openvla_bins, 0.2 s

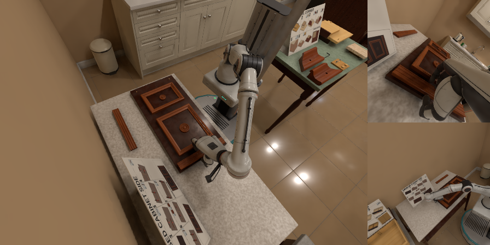R 82 170 899, -14 42 89, -51 -81 30, 28, tips 24 32 155, 24 101 156, 9 63 101, -14 57 87, -31 56 81. Base. Camera 873, 7 -51 -86

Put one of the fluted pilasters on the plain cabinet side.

128 127 127 128 128 128 52 128 129 128 128 128 128 128 127 129 127 129 132 128 128 129 128 128 128
